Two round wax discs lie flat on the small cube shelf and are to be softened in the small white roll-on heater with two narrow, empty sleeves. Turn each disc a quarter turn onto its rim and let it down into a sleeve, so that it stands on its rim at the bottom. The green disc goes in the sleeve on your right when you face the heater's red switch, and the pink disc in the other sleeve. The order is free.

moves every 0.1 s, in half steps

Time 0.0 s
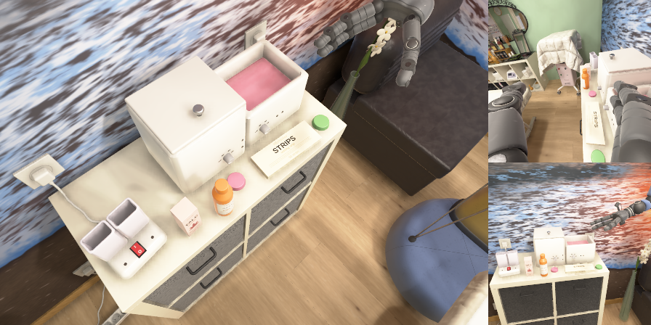C563 R561619369439536429433525570152t500408677i515590678m485590678e639482433

R503498499t500501500i500499500m500499500
R500500500503500499500t500509500i500491500m500491500
R500504500504500498500t500512500i500488500m500488500
R500510500506502494500t500511500i500489500m500489500
R501514503509502493500t500509499i500490499m500490499
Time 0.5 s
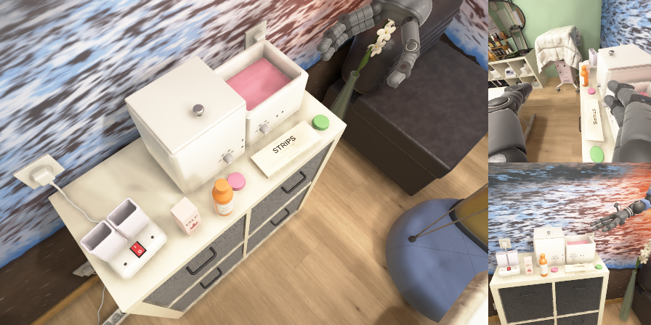C563 R560622369440540431434525571134t500421677i515577679m485577679e638481431

R502518504511500493500t500507499i500489499m500489499
R506520506512498491500t500506500i500489500m500489500
R508520507513498489500t500506500i500488500m500488500
R508522507513498489500t500507500i500488500m500488500
R507524504512498488500t500508500i500488500m500488500
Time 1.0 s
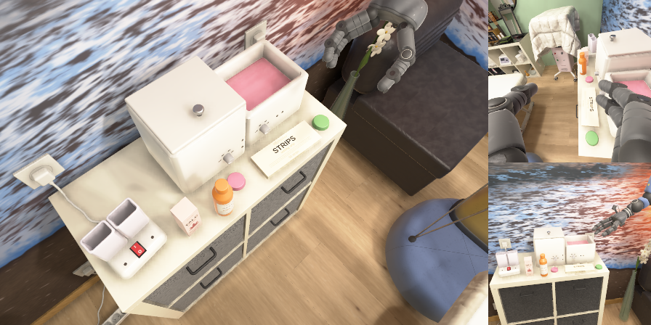C563 R561628371445553435435522573106t500431677i515560678m485560678e635477423

R508524507512500491500t500508500i500488500m500488500e473494467
R509524508512500491500t500509500i500488500m500488500
R510526506513498489500t500509500i500488500m500488500
R510528506514500492500t500509500i500488500m500488500
R509530508514500492500t500509500i500488500m500488500
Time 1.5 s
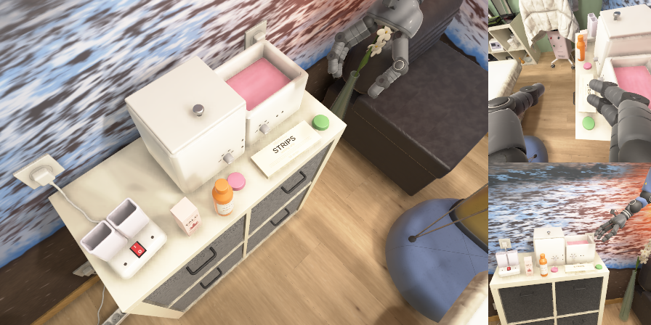C563 R563637373450564442437519575076t500444677i515543678m485543678e629474414

R509532508514500492500t500509500i500495500m500495500
R509534508514502492500t500511500i500495500m500495500
R509536508514504492500t500512500i500497500m500497500e461508472
R510536506514504492500t500512500e457510470
R510540506516504493500t500503499i500496499m500496499e459514475
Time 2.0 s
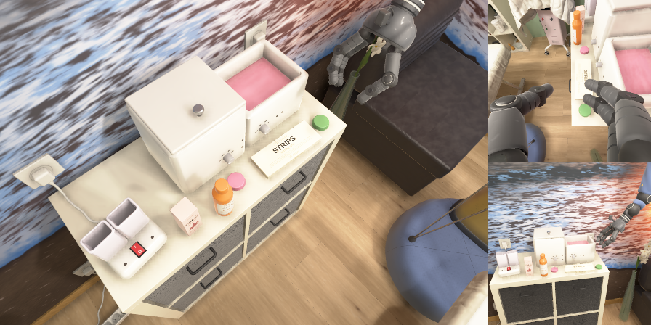C563 R565648376454575452440514578054t500460677i515536678m485536678e621475406

R508540507515504495500t500510498i500490498m500490498e461518484
R508540507512506496500t500503500i500498500m500498500e461522488
R506540506512506496500t500510498i500495499m500495499e460524490
R506540506511506497500t500499501i500505501m500505501e458524491
R504540505511508497500t500498501
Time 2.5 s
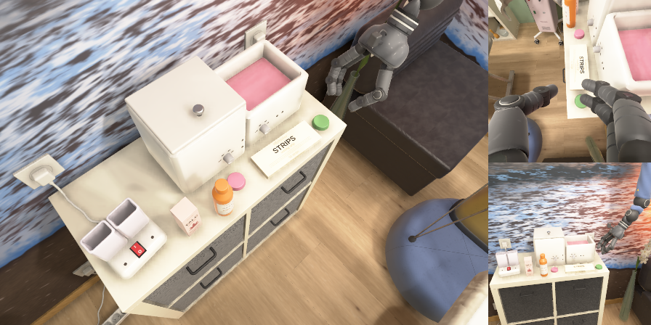C563 R566660378455581463444507583043t500466676i515532677m485532677e611480402

R504540505511510497500
R502540504510510499500
R503540507510510499500
R501540505510510499500e456538492
R499540506510512499500e453540488
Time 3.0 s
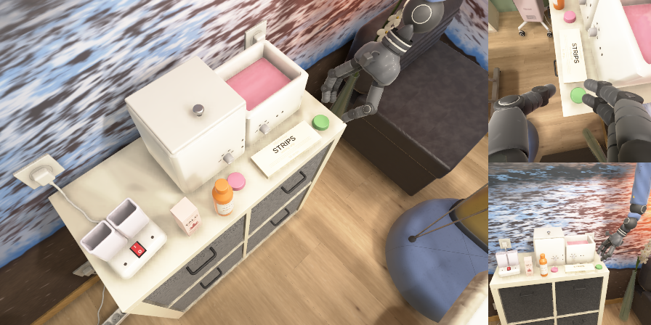C563 R566672380454585475452500588049t500464677i515535678m485535678e601488401

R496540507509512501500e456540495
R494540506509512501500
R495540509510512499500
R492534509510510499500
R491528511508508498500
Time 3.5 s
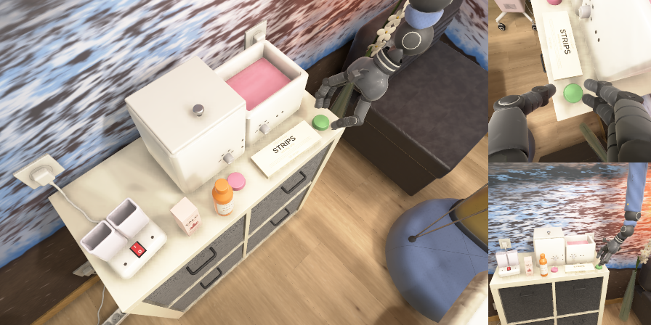C563 R563683382452587487462493592049t500464677i515535678m485535678e591497398

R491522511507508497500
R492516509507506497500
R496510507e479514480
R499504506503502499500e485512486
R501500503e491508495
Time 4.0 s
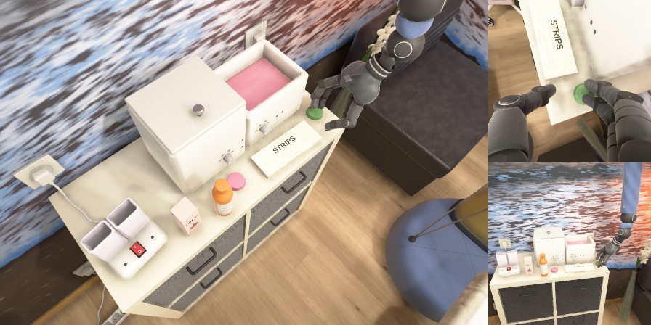C563 R561687385453588492465490593049t500464677i515535678m485535678e586500393

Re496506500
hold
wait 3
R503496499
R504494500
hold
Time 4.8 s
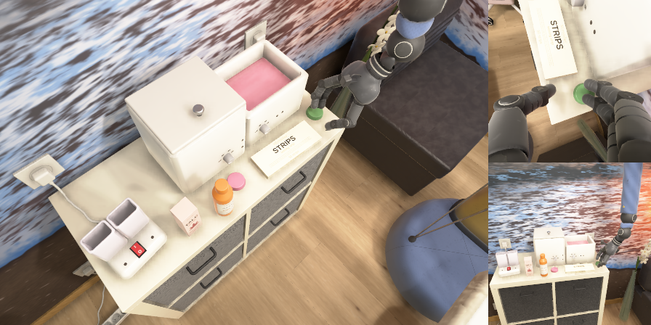C563 R561687385453588492465490593049t500464677i515535678m485535678e586500393

hold
hold
R503496502500506500500e502504513
R503496507500512500500e508500521
R503494511498518499500e515498530
R502494515498524496500e519496535
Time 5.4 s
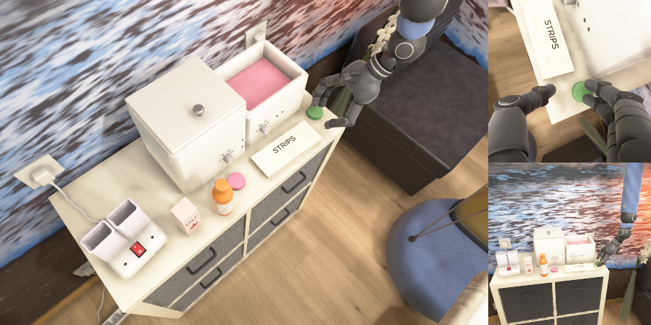C563 R561687386453588496473491596049t500464677i515535678m485535678e588499397

R497496517499526497500e515500533
R492500521502524501500
R488502521503520502500
R487502518503516502500
R490500513502510501500
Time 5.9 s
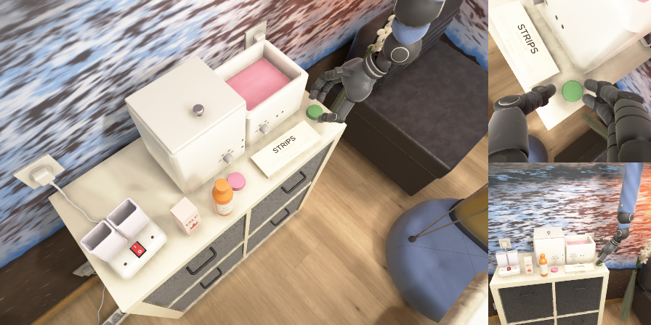C563 R559687392453588506493490599049t500464677i515535678m485535678e589499398

R497498510502506501500
R500498507
hold
hold
hold
R503498499
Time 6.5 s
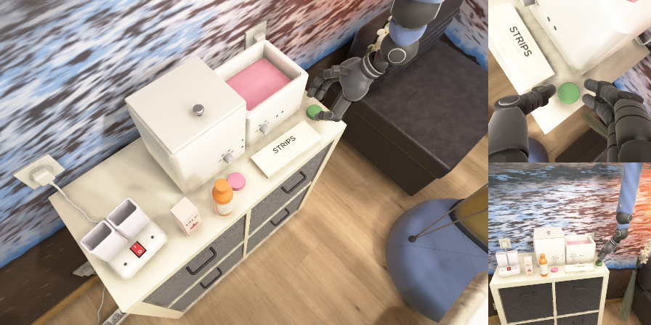C563 R558688393453588507496489599049t500464677i515535678m485535678e588499397

R500502500
R499506502
R499508502
R498508499
R498508499
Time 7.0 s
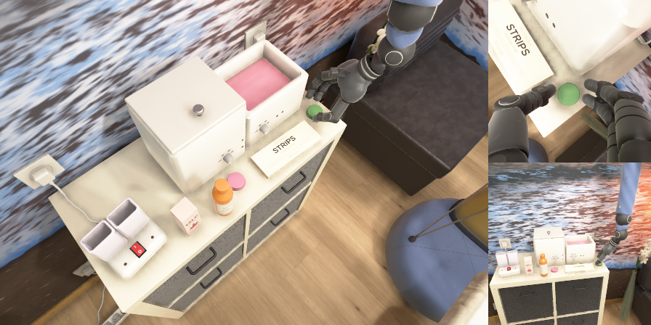C563 R557690393453588507496489599049t500464677i515535678m485535678e587502398

R500508500
R502506501500500500500
R503506499
R503508499
R503508499e489518503
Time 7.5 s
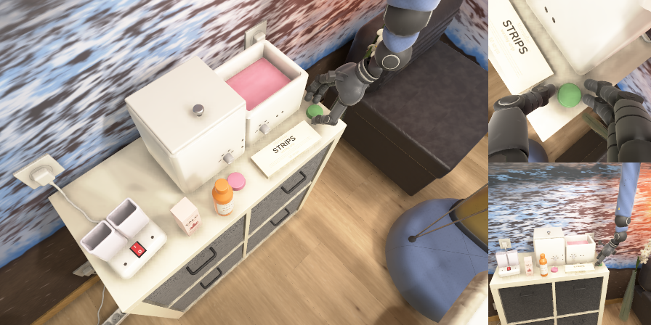C563 R556693393453588507496489599049t500464677i515535678m485535678e585505400

R503508499
R503508499
R502496501
Rt500498500
Rt500499500
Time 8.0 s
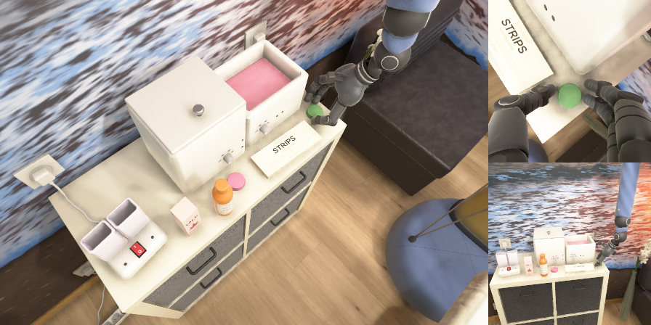C563 R556694393453588507496490599049t500463677i515535678m485535678e585505400

hold
hold
hold
Rt500506500i500494500m500494500
Rt500512500i500488500m500488500
hold
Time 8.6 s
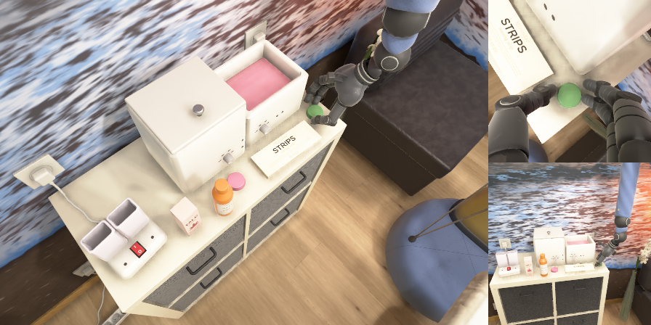C563 R556694393453588507496489599040t500468676i515530678m485531678e585505400

Rt500502500i500499500m500498500
R503498499t500502498i500502499m500497498
hold
Rt500506499i500497500m500493499
R503498499t500505499i500497500m500494499
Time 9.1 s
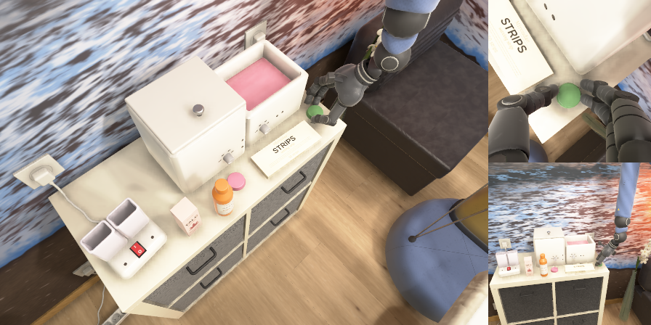C563 R556694393453588507496489599037t500469676i515527677m485531678e585505400

R503500499t500505500
Rm500494499
hold
R502498501t500505499i500499500
Rm500493499
Rt500506499i500498500m500492499
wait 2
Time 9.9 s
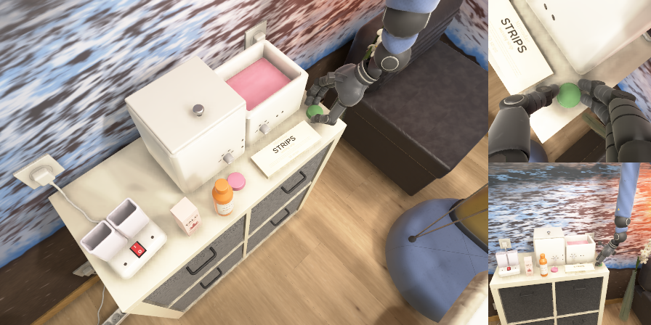C563 R556694393453588508496489599034t500470677i515523677m485531679e585505400

Rt500506498
R503498499
R503488499e497496505
R502474501e497482505
R502458501e500468504
R503446499t500503499i500501500m500492498e503456502
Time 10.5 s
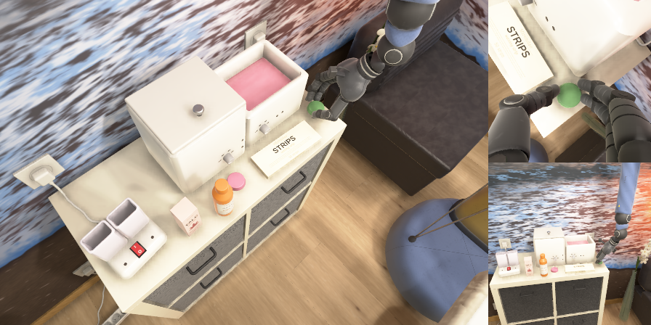C563 R556687393453588507496489599034t500471677i515523677m485531679e585500399

R504446498i500502500m500493498e502456501
R503454499e498464503
R502460501e497468505
R502460501e497468505
R503460499e497468505
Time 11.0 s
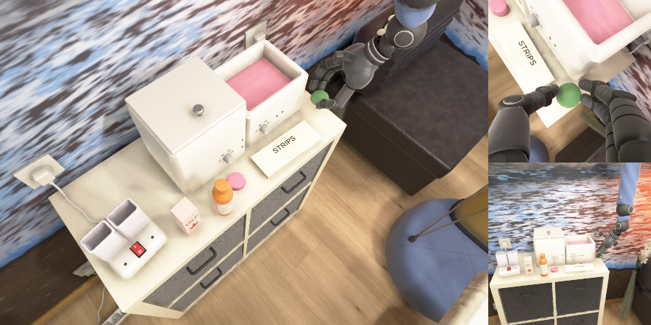C563 R556676393453588507496489599035t500470677i515525677m485531679e586488399

R503460499e497468505
R503460499e497468505
R503458499e497468505
R503458499e497468505
R503466499e493476508
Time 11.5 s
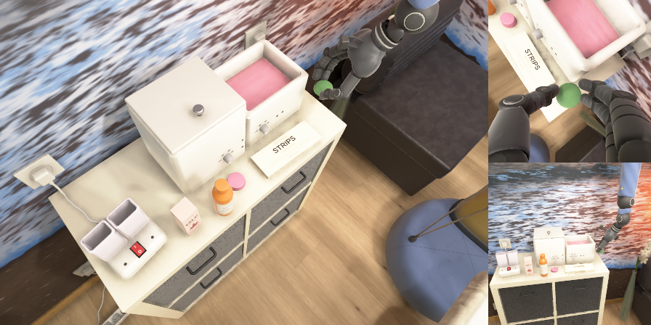C563 R556665393453588507496489599035t500470677i515525677m485531679e586478399

R503480499e489490510
hold
hold
hold
hold
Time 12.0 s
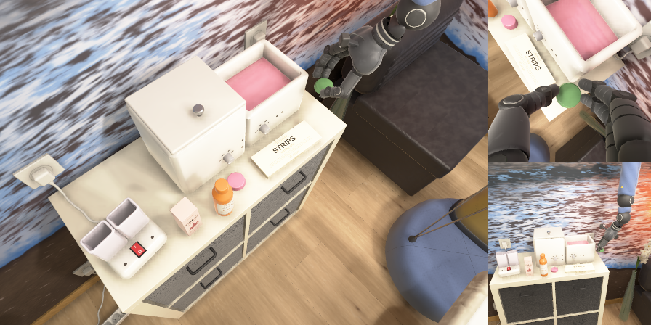C563 R556664393453588507496489599035t500470677i515525677m485531679e585476400

hold
R516510489500502504500
R526524476500504512500
R526528469498506520500
R520522467491510527500
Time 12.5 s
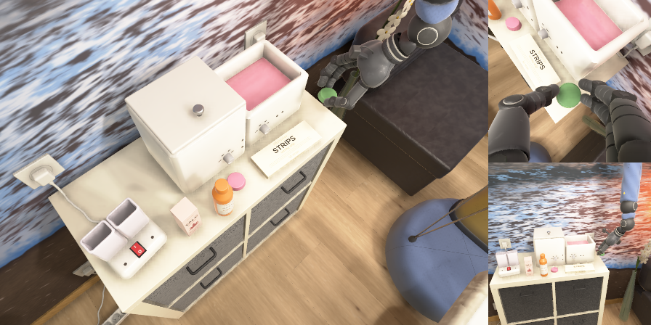C563 R560669388445583508500490600035t500470677i515525677m485531679e582485406

R507508465486512531500e506598606
R489492463482512534500e518600611
R470478456482512534500t500505499i500499500m500493498
R454468449484514535500m500492498
R437462441486514531500t500506499
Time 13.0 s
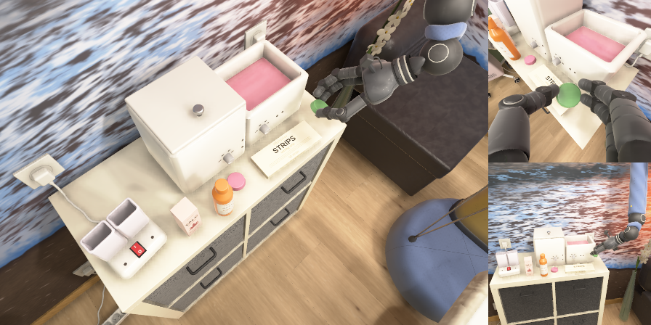C563 R553665376424565506513507599035t500470677i515524677m485531678e586510433

R426458437487514530500i500499500
R422456432490514524500
R425460434493512519500
R449470453496508514500
R479484480
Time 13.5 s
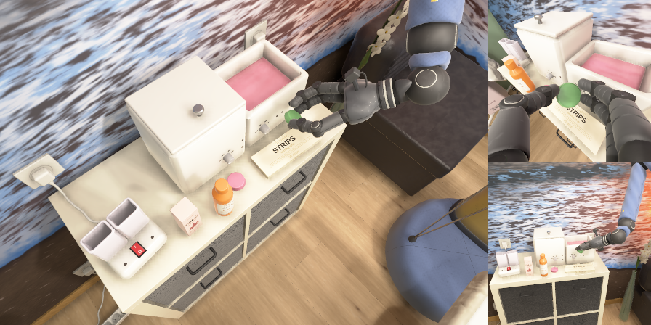C563 R535657362415552511522515596034t500470677i515523677m485531679e590533446

R491490492t500505499
R495492492499500502500t500503499i500501500m500494499
R498494492499502502500
R497496493e515518514
R498496496501502503500t500504499e511518516
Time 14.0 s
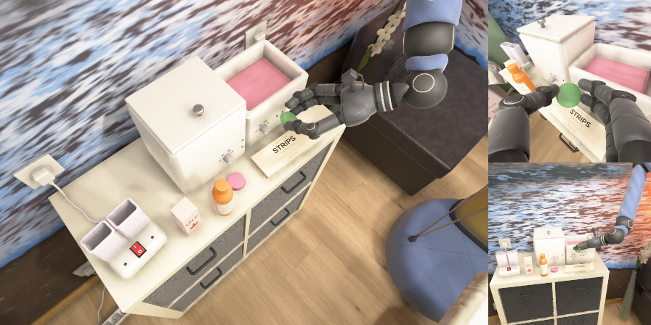C563 R533655360414551511522516596035t500470677i515524677m485531679e593536448

R496494495e508518514
R501498494e511522513
R498492492e512518512
R498498492e510520511
R496494495501502503500e506522510
